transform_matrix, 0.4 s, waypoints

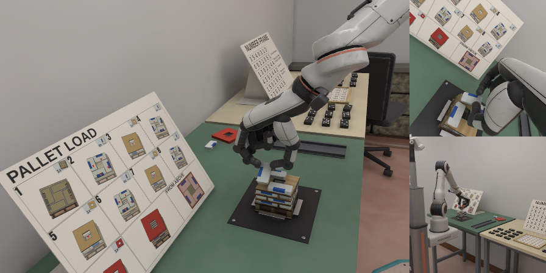R 582 265 102, 1 0 -100, 100 -3 1, 9, tips 24 44 155, 26 85 157, 9 65 89, -15 61 79, -31 59 72. Base. Camera 419 871 483, 41 -81 -42, -90 -42 -9
matrix: 0.035 0.999 0.007 0.582 0.999 -0.035 -0.001 0.265 -0.001 0.007 -1.000 0.102; gripper: 0.009; thumb: 0.024 0.044 0.155; index: 0.026 0.085 0.157; middle: 0.009 0.065 0.089; ring: -0.015 0.061 0.079; little: -0.031 0.059 0.072
base: 0.000 0.000 0.000

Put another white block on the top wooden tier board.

matrix: 0.050 0.999 0.007 0.583 0.999 -0.050 -0.002 0.265 -0.001 0.007 -1.000 0.090; gripper: 0.000; thumb: 0.025 0.050 0.152; index: 0.027 0.080 0.154; middle: 0.009 0.065 0.088; little: -0.030 0.059 0.072
